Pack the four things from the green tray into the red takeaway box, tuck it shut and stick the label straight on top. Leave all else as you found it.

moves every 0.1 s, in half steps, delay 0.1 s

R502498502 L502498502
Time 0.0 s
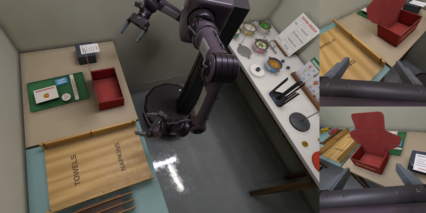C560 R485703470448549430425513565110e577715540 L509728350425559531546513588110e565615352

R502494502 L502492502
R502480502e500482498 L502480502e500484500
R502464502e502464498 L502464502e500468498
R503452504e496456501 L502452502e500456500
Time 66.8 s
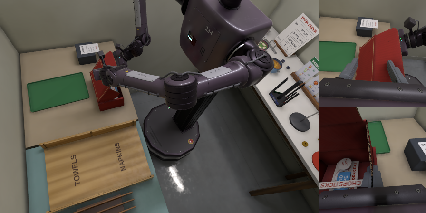C560 R453743442422556472465499594002e496647511 L459708412476570567594501533069e533620330

L513544502
L504542497
L497540494
L490536492
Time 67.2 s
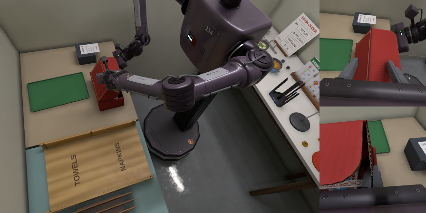C560 R453743442423557472465500594002e496646511 L461717413477570567594500533070e532625331

L484532491
L482526491
L482520491498500500485
L491514493499498504500e499520508
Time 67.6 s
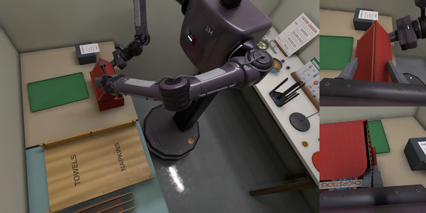C560 R453743442423557472465500594002e496646512 L458723411477570567595499533070e531630335

L504508497497498509470e505512493
L514502500495498509500
L514500502495498509500
L511498502497500509500
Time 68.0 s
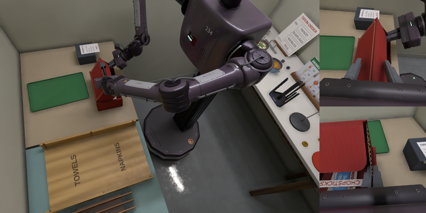C560 R453743442423557473466499594002e496646511 L458725411474571566594503533048e532632334

hold
hold
R502498500500500500518 L506500501
hold
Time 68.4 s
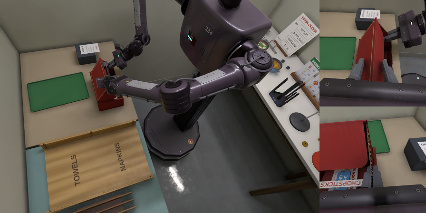C560 R453743442423557472466499594002e496646512 L458725411471570565594507533041e532631333

hold
hold
hold
hold
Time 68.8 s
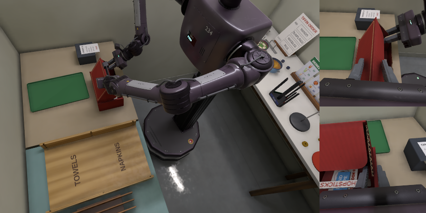C560 R453743442423557472465499594020e496646512 L458725411472570565594507533042e532631333

hold
R523482506
R556458519
R558460529494506501500 L511506502495500509500
R530480531484512501503 L521516506492500522500
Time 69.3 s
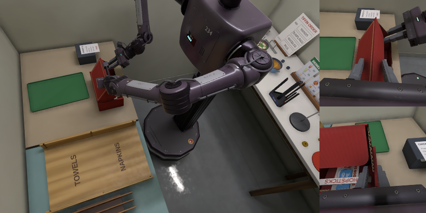C560 R459738444423557472466499594020e497644514 L458725411472570565594507533042e532631333

R505500532478516500500 L524522508489500530500e513524482
R489510532474518500505 L523526506489500532500e519538479
R485514531469520499500 L521526504489500532500e519542482
R483512531469520499500 L521528504489500530500e518546489
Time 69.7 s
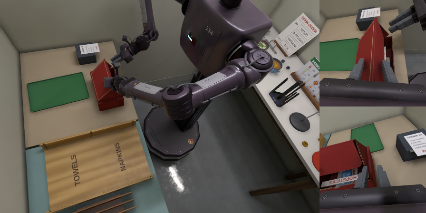C560 R461737451420553472477515596025e499644516 L463729413457568560590529532041e535635329

R483512533471520499500 L519530505489500530500e515546495
R483510533471522499503 L517530503487500533500
R483508533471522499500 L514532502487500533500
R481506534471520499500 L513532502489500532506
